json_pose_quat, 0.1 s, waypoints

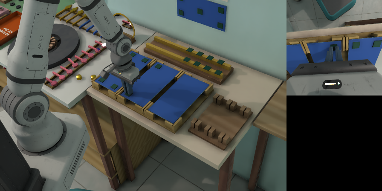R 357 -212 47, 0 0 -100, 45 89 0, 8. Base. Camera -527 -578 962, 67 23 -71, 22 -97 -11
{"arm": {"position": [0.357, -0.212, 0.047], "rotation": [0.003, 0.233, 0.972, -0.001], "gripper": 0.008}, "base": [0.000, 0.000, 0.000]}

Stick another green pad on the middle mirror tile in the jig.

{"arm": {"position": [0.356, -0.212, 0.038], "rotation": [0.002, 0.233, 0.972, 0.000], "gripper": 0.007}}
